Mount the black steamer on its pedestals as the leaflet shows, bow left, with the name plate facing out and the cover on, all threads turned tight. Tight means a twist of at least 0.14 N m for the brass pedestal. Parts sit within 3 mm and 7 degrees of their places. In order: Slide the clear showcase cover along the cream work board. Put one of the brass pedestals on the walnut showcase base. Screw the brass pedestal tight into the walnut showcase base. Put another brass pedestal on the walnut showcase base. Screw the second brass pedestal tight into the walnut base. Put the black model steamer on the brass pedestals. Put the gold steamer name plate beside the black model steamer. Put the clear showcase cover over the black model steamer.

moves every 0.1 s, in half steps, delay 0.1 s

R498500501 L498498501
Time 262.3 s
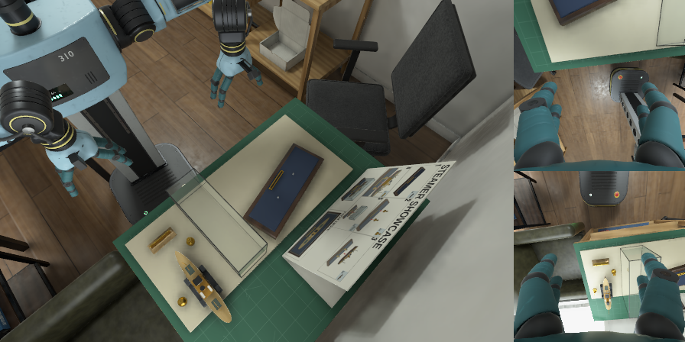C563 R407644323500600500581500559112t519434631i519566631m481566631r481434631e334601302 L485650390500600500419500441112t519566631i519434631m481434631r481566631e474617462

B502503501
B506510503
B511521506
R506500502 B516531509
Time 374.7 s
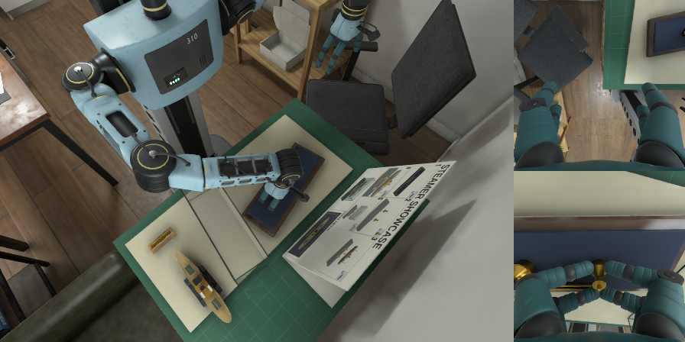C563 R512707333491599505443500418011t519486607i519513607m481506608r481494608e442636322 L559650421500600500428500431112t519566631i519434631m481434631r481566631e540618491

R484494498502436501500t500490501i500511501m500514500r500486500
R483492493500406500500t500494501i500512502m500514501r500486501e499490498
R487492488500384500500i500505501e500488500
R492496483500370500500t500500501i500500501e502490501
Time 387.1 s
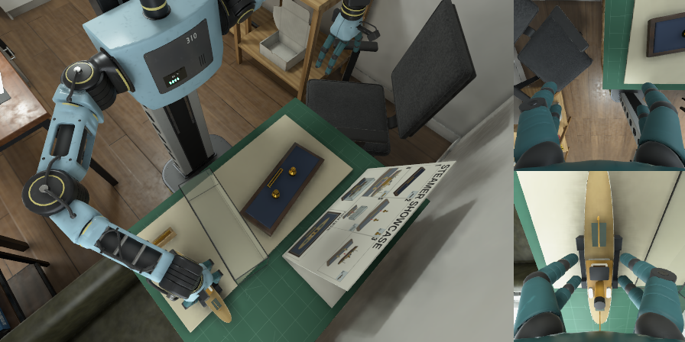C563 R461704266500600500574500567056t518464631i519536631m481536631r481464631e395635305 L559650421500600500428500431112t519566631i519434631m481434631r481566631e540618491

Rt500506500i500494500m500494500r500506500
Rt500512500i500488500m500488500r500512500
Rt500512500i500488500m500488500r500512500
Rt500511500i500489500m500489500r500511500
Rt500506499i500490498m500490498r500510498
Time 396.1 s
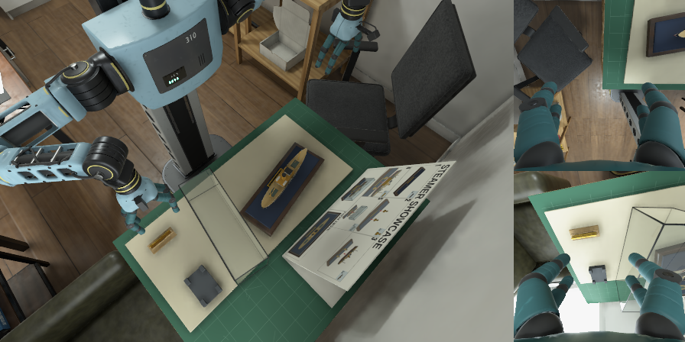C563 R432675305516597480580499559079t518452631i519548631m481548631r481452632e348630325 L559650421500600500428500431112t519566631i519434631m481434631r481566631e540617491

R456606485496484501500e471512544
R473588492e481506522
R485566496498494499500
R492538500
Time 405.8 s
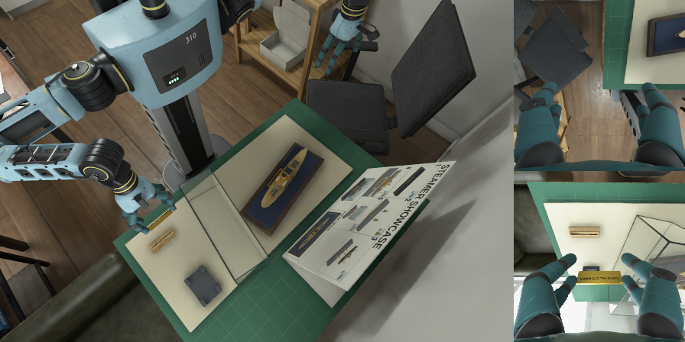C563 R434673308519596480571500570060t518461631i519538632m481541631r481458632e348629325 L559650421500600500428500431112t519566631i519434631m481434631r481566631e540617491

R612430567500492500500
R619444572500492500500
R623462573500492500500
R626476576501492498500
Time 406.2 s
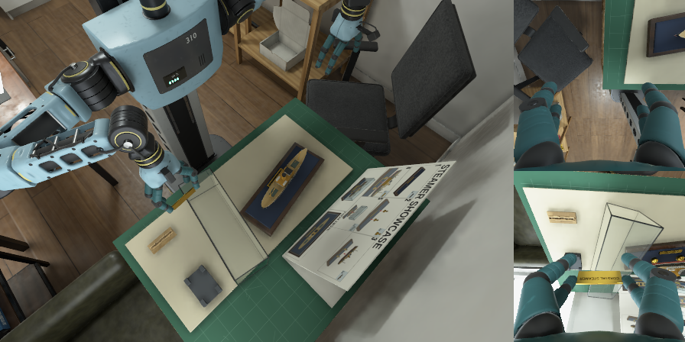C563 R452660318519596481568501573060t518461631i519538632m481541631r481458632e368622311 L559650421500600500428500431112t519566631i519434631m481434631r481566631e540617491

R628494576501492498500e657462476
R628508576501492498500e655470490
R624524575501492498500e649482503
R621538572501492496500e640494513
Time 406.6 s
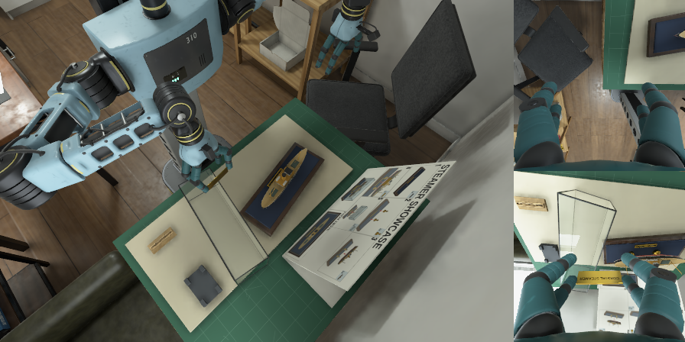C563 R473658329519596482565501576060t518461631i519538631m481541631r481458632e394615306 L559650421500600500428500431112t519566631i519434631m481434631r481566631e540618491

R614554568501492496500
R605566563501492496500
R590580555
R578590547501494496500
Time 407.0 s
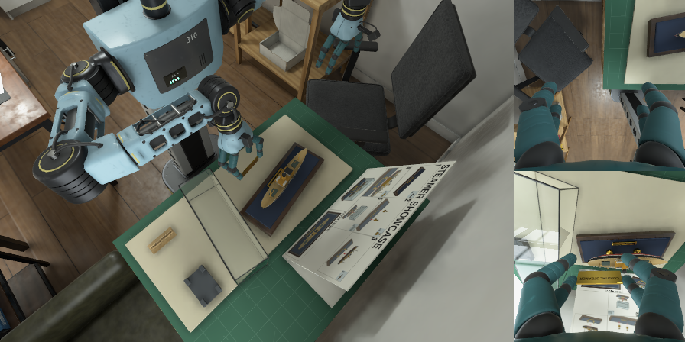C563 R492666341520596483562501578060t518461631i519538631m481541631r481458632e417615309 L559650421500600500428500431112t519566631i519434631m481434631r481566631e540618491

R564598539
R551604531
R537606523499496498500e544548519
R526604518e533542516
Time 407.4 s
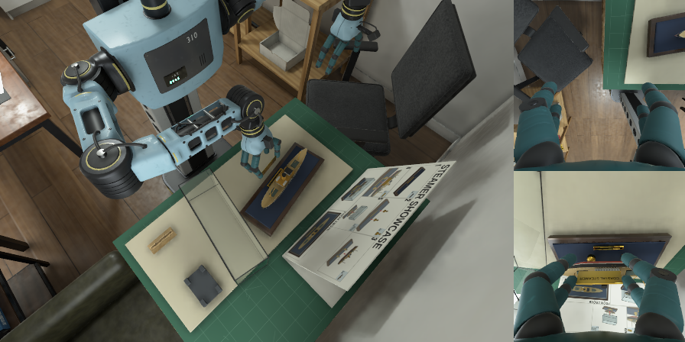C563 R504681347521596484560501580060t518461631i519538631m481541631r481458632e430622313 L559650421500600500428500431112t519566631i519434631m481434631r481566631e540618491

R514586510
R507562506
R501536502
R498518501501500498500
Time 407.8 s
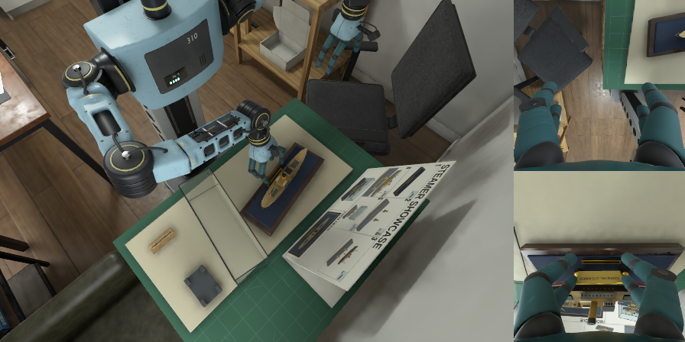C563 R508695350521596483559501581060t518461631i519538631m481541631r481458632e435628315 L559650421500600500428500431112t519566631i519434631m481434631r481566631e540618491

hold
hold
hold
R498498499
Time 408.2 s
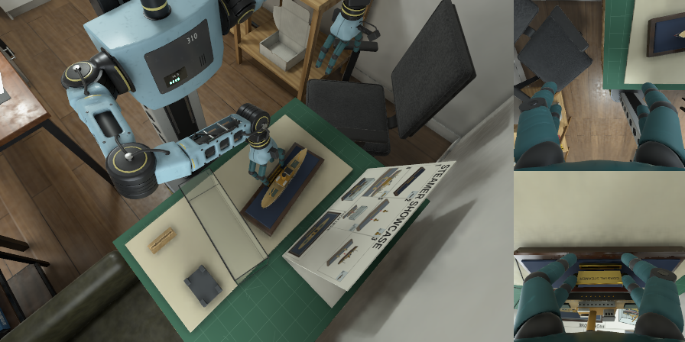C563 R508698350522596483559500581060t518461631i519538631m481541631r481458632e435629316 L559650421500600500428500431112t519566631i519434631m481434631r481566631e540618491

hold
hold
hold
R498498499
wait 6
R498500499496500501500
R500500500491500504500
R502502501486500504500
R502506501486500504500
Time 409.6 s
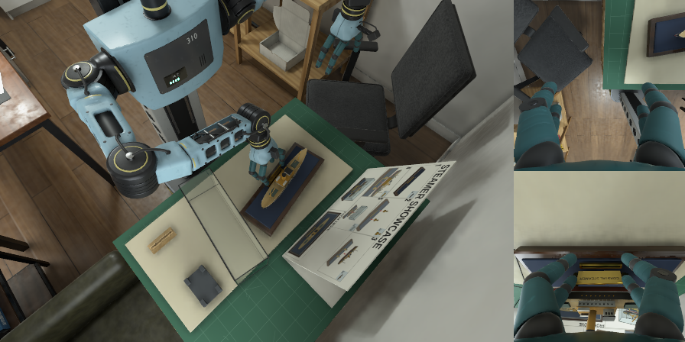C563 R508698350521596482559502581060t518461631i519538631m481541631r481458632e436629316 L559650421500600500428500431112t519566631i519434631m481434631r481566631e540618491

R500510500489500503500
R501512498
R499512498
R498510499
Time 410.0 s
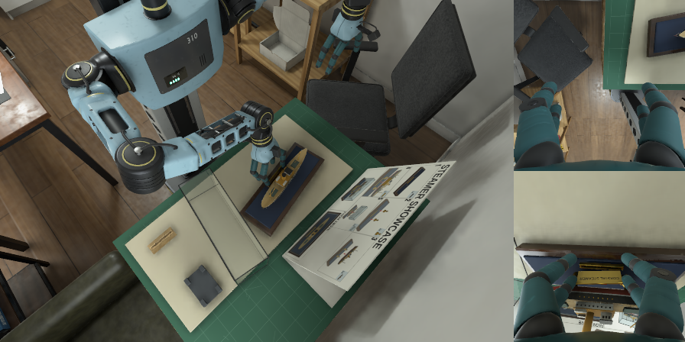C563 R509699349519595475559509580060t518461631i519538631m481541631r481458632e439629318 L559650421500600500428500431112t519566631i519434631m481434631r481566631e540618491

R499508502
R499506504
R499504504503500497500
R498504501508500494500
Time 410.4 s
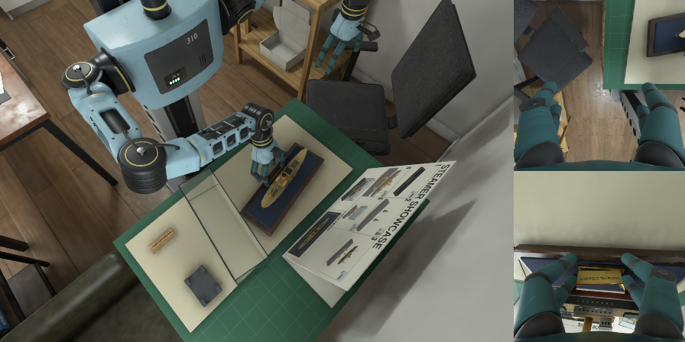C563 R509701349519595475559509580060t518461631i519538631m481541631r481458632e439630319 L559650421500600500428500431112t519566631i519434631m481434631r481566631e540618491

R496504499511500491500
R496506499511500491500
R497506497508500494500
R496506499
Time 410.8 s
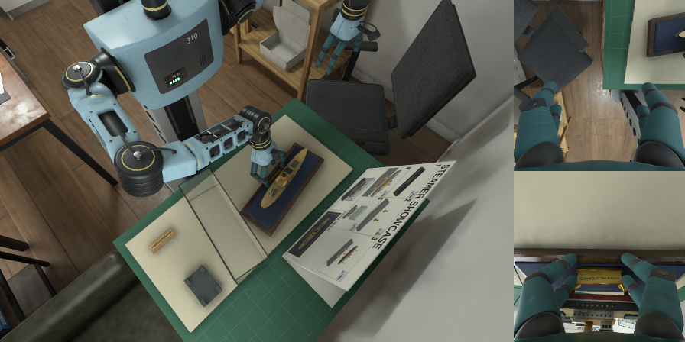C563 R509702350523595480559503580060t518461631i519538631m481541631r481458632e437631317 L559650421500600500428500431112t519566631i519434631m481434631r481566631e540618491

R496504499502500499500
hold
hold
hold
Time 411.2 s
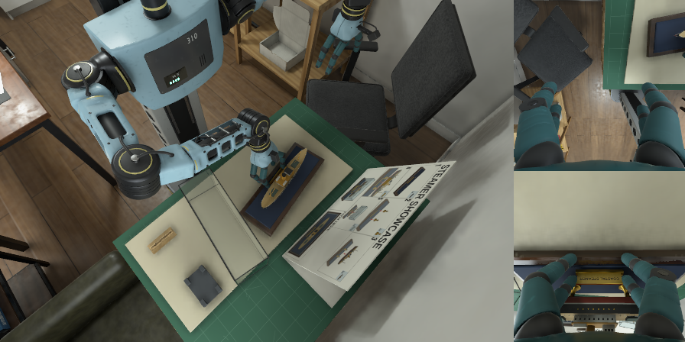C563 R509703349524595482559501580060t518461631i519538631m481541631r481458632e436632316 L559650421500600500428500431112t519566631i519434631m481434631r481566631e540618491

hold
hold
R498500501
hold
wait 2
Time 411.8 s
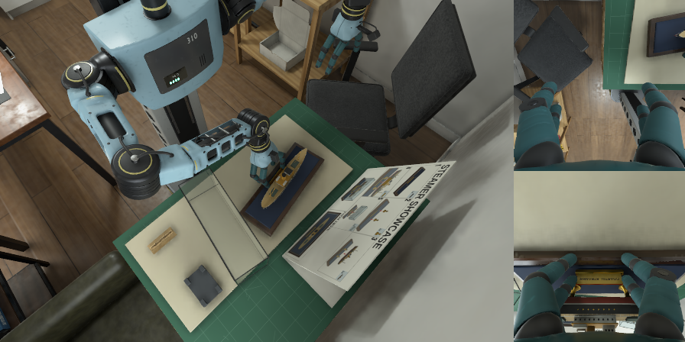C563 R509703350524595482560501580060t518461631i519538631m481541631r481458632e436632316 L559650421500600500428500431112t519566631i519434631m481434631r481566631e540618491

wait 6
Rt500497500i500503500m500499500r500501500
R496498499t500486502i500514502m500510502r500490502
Rt500478500i500524500m500521500r500479500
R498496499t500477499i500524499m500523499r500477499
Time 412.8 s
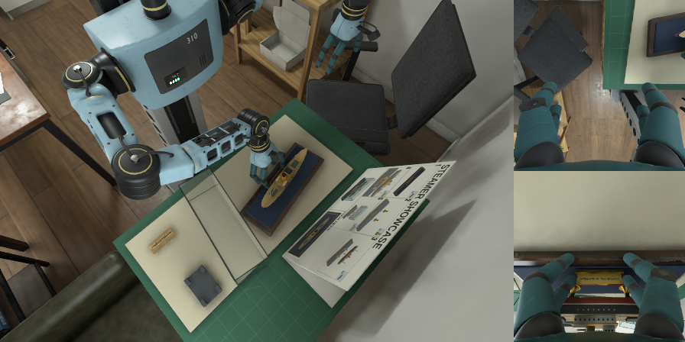C563 R509703350524595482560501580074t518454633i519544633m481546632r481454633e436632316 L559650421500600500428500431112t519566631i519434631m481434631r481566631e540618491

R498494499t500485498i500518498
R498494501
R498492501
R498486501t500499500
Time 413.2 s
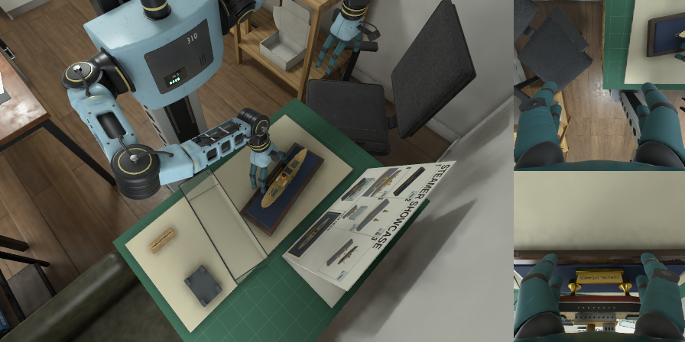C563 R509702350524595482560501580112t518435631i519566631m481565631r481435631e436632316 L559650421500600500428500431112t519566631i519434631m481434631r481566631e540618491

R496470499
R495450496
R491420489502502501500
R484396483503504503500e480450490
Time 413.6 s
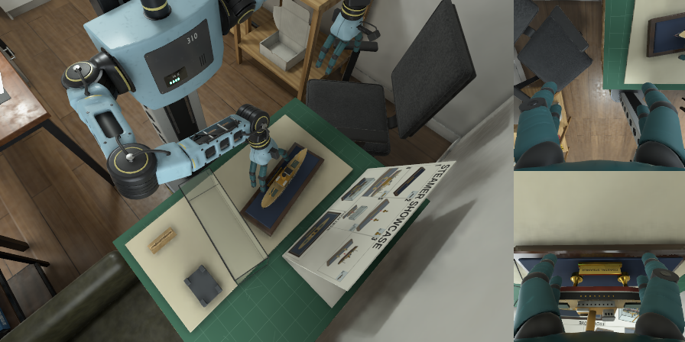C563 R509697349524595482560500580112t518434631i519567631m481565631r481434631e435630316 L559650421500600500428500431112t519566631i519434631m481434631r481566631e540618491

R471382465505508506500e463442483
R457380448506512508500
R439394424509518511500
R425414406513522514500
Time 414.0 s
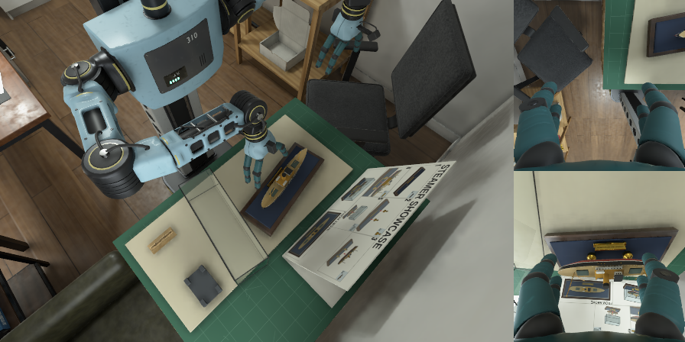C563 R504679343521596483563500577112t518434631i519567631m481566631r481434631e429621313 L559650421500600500428500431112t519566631i519434631m481434631r481566631e540618491

R416442393514524517500
R410466387516526517500
R410486385516526517500e410502478
R412502387516526517500
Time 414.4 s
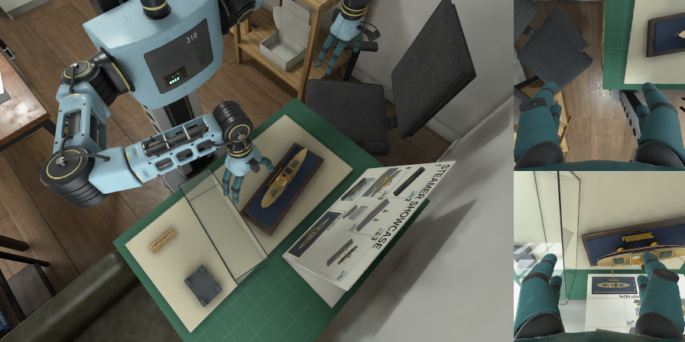C563 R491669326511599489573499568112t518434631i519567631m481566631r481434631e415619307 L559650421500600500428500431112t519566631i519434631m481434631r481566631e540618491

R418512395516524515500
R425518408515522513500
R438518426512518510500
R455514447509512507500
